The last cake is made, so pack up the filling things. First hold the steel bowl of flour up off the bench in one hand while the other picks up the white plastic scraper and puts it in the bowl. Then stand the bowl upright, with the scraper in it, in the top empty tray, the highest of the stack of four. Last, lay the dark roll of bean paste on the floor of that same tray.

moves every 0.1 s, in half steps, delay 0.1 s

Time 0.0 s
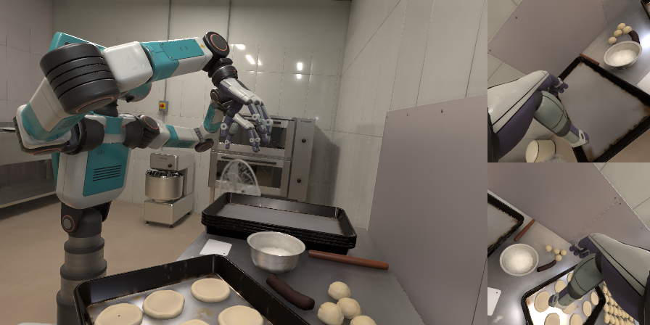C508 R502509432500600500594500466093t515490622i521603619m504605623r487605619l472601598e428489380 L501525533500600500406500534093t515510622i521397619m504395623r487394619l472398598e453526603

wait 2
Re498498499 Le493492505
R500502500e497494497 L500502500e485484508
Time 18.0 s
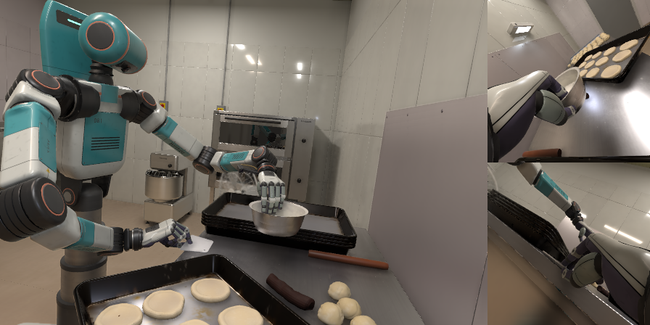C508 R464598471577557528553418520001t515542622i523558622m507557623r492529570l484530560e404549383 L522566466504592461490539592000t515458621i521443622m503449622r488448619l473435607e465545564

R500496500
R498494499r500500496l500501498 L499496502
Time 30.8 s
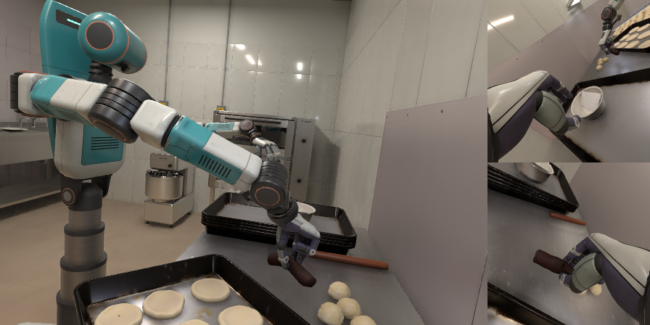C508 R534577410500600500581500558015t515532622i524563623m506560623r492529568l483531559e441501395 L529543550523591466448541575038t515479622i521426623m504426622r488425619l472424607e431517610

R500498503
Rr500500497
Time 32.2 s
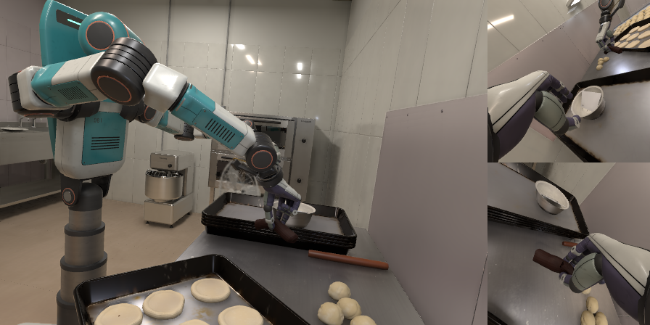C508 R526563442500600500573500569014t515532622i524562623m506560623r492529566l483531558e442479399 L529543551523591466448541575038t515479622i521426623m504426622r488425619l472424607e431517610

R471498599502488501500
R473498597502488501500
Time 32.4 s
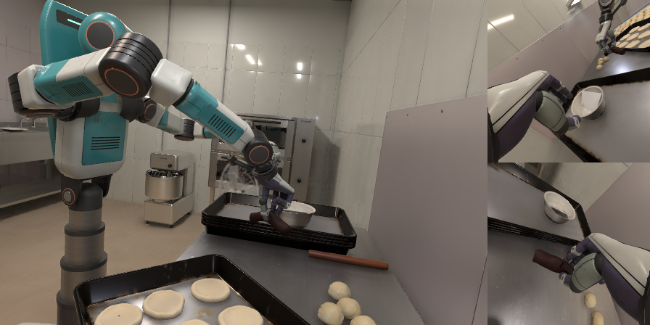C508 R523563453500600500569500572014t515532622i524562623m506560623r492529566l483531558e444477404 L529543551523591466448541575038t515479622i521426623m504426622r488425619l472424607e431517610

R471498599500488500500
R471498599500488500500
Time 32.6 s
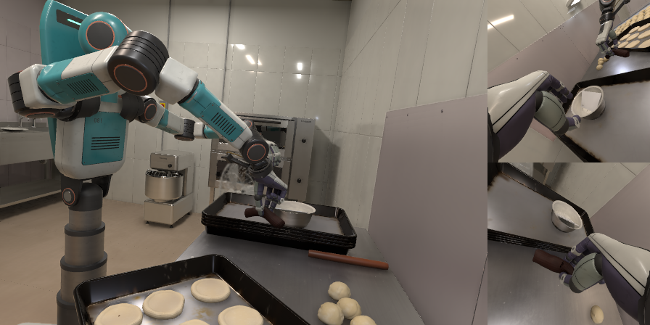C508 R520563463500600500566500575014t515532622i524562623m506560623r492529566l483531558e446474409 L529543551523591467448541575038t515479622i521426623m504426622r488425619l472424607e431517611

R469498599500488500500 L497498500
R471498596500488500500
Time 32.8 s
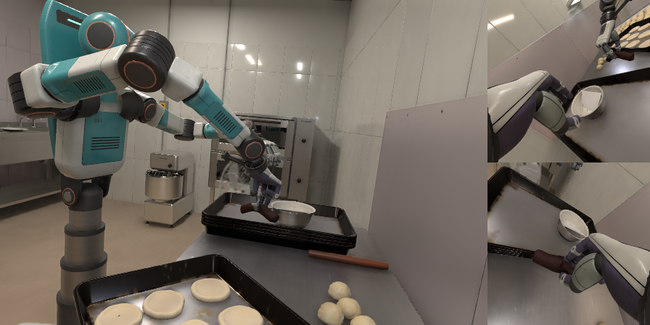C508 R516563475500600500562500578014t515532622i524562623m506560623r492529566l483531558e447473416 L529543551523591467448541575038t515479622i521426623m504426622r488425619l472424607e431517611

R472498595500488500500e512500547
R472500595503488500500e513518534
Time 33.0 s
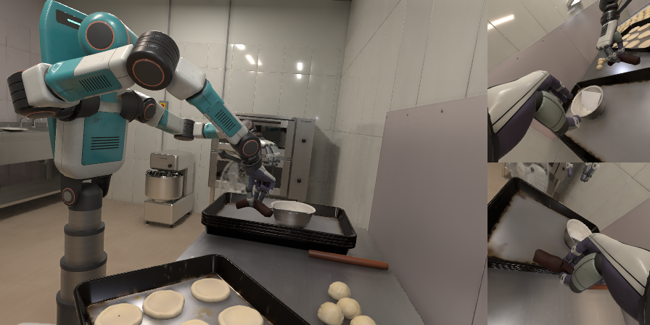C508 R514563485500600500558500581014t515532622i524562623m506560623r492529566l483531558e449472421 L529543551523591467448541575038t515479622i521426623m504426622r488425619l472424607e431517611

R474504590503488500500e516526537
R477512583500488500500e514532536
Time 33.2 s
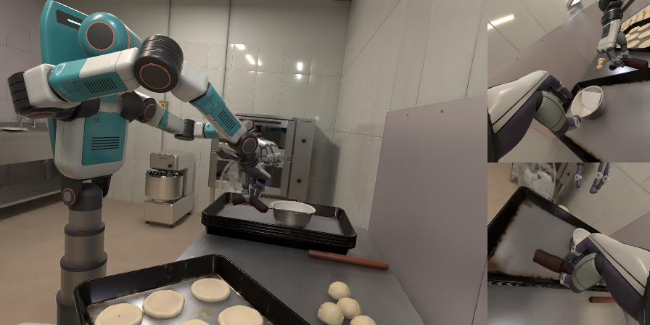C508 R511564495500600501555500584014t515532622i524562623m506560623r492529566l483531558e450475425 L529543551523591466448541575038t515479622i521426623m504426622r488425619l472424607e431517611

R482528561500492500500e513542524
R489544538500496500500e512552513 L499500502e500500500
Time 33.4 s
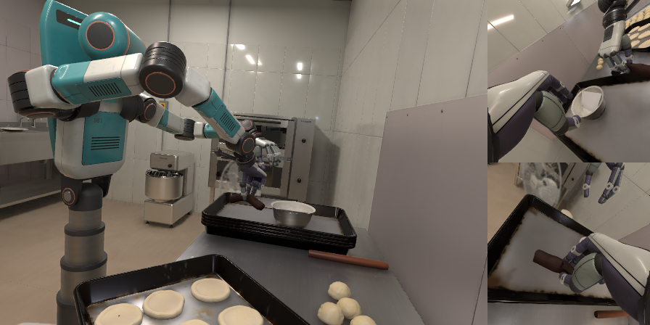C508 R508565504500600500551500586014t515532622i524562623m506560623r492529566l483531558e452479428 L529543551523591466448541575038t515479622i521426623m504426622r488425619l472424607e431517610

R494550516501498498500e508556499
R496556505e508562496
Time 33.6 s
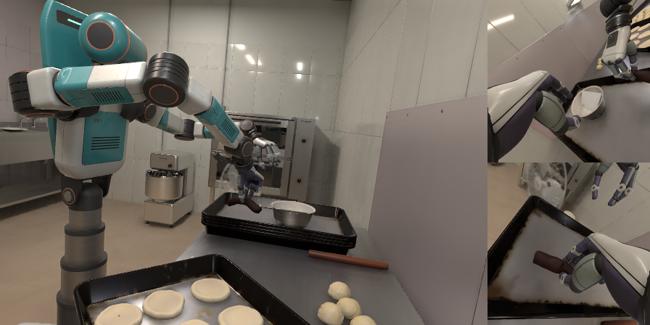C508 R507571507500600500550500587014t515532622i524562623m506560623r492529566l483531558e453486429 L529543551523591466448541575038t515479622i521426623m504426622r488425619l472424607e431517611

R501556498e506556500
R500554500e503550503
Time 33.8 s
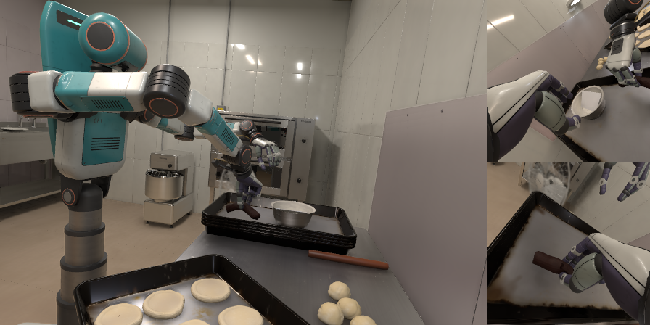C508 R507577507500600500550500587014t515532622i524562623m506560623r492529566l483531558e453492428 L529543551523591466448541575038t515479622i521426623m504426622r488425619l472424607e431517611

R497548500e502546501
R498536499e500536500
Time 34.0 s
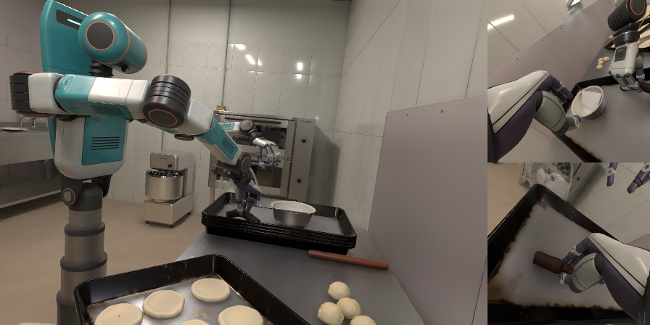C508 R507583507500600500550500587014t515532622i524562623m506560623r492529566l483531558e453497429 L529543551523591466448541575038t515479622i521426623m504426622r488425619l472424607e431517611

R501520498e500520503
R500510500e500510503
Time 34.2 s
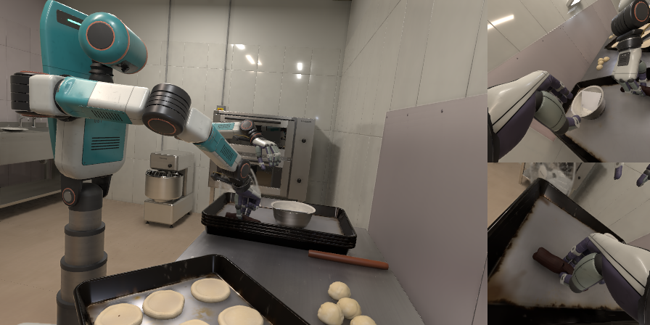C508 R507587507500600501550500587014t515532622i524562623m506560623r492529566l483531558e453500429 L529543551523591466448541575038t515479622i521426623m504426622r488425619l472424607e431517611

Re500502500
hold
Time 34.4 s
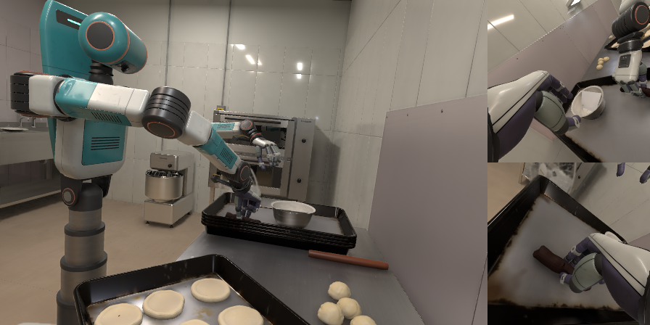C508 R508587507500600501550499587014t515533622i524562623m506560623r492529566l483531558e453500429 L529543551523591466448541575038t515479622i521426623m504426622r488425619l472424607e431517611

hold
hold
